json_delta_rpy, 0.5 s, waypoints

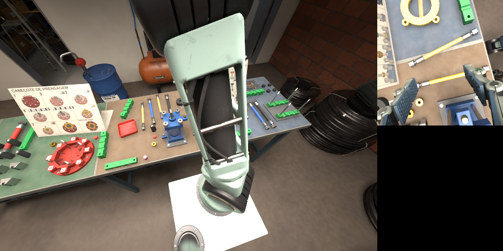R 434 -64 236, -1 -29 -96, -100 1 1, 80. Base. Camera -10 116 704, 56 -15 -82, -26 -97 0

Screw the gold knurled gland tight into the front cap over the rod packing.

{"arm": {"position": {"x": 26.5, "y": -191.2, "z": -66.8}, "rotation": {"roll": 8.6, "pitch": -0.5, "yaw": -0.2}}, "base": {"forward": 0.0, "left": -0.1, "turn_left": 0.0}}
